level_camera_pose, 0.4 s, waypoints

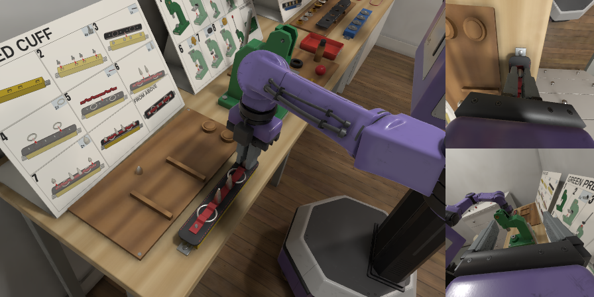R 154 299 964, -43 7 -90, -87 22 44, 94. L 103 523 490, 1 100 0, 78 -1 -63, 14. Camera 574, 7 71 70, 100 -10 0
R539575491457507410413522544094 L526631372501600500578499437014

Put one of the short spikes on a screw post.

L526631372500600500487500401000
